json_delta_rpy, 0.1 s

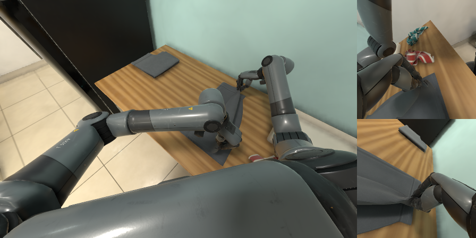R 573 -497 869, 0 0 -100, 90 44 0, 0, tips 16 35 124, 24 51 125, 6 52 126, -13 48 121. L 242 -227 915, 0 0 -100, 63 78 0, 0, tips 15 -37 124, 24 -50 125, 6 -51 125, -13 -48 121. Base. Head -12 58. Camera 117 -15 1388, 52 -11 -85, -21 -98 0

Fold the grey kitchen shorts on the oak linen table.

{"right": {"position": {"x": 0.0, "y": -0.8, "z": -2.1}}, "left": {"position": {"x": -1.2, "y": -0.3, "z": -2.8}}}
